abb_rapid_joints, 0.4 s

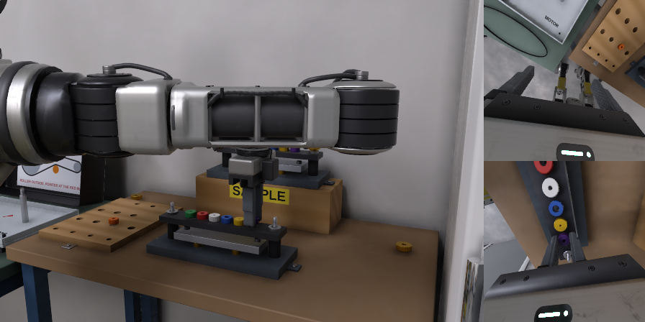R joints 92 92 -94 125 -91 88 -37, 312 -378 73, 0 0 -100, 94 -34 0, 21. L joints 121 46 -95 112 -64 98 -113, 368 168 244, 0 0 -100, 0 -100 0, 110. Torso joints 404. Base. Camera -471 -427 347, 97 9 -21, 9 -100 0
T_ROB_R: MoveAbsJ [92.2,91.8,-94.2,125.3,-91.3,88.2,-36.7], vmax, fine, tool0;
T_ROB_R: g_MoveTo 20.9;
T_ROB_L: MoveAbsJ [120.7,46.1,-94.6,112.2,-63.6,98.1,-112.8], vmax, fine, tool0;
T_ROB_L: g_MoveTo 110.0;
Set_torso [404.0];
Set_base [0.0,0.0,0.0];

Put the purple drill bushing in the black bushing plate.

T_ROB_R: MoveAbsJ [91.3,91.8,-94.7,125.4,-92.2,87.1,-36.6], vmax, fine, tool0;
T_ROB_R: g_MoveTo 0.0;
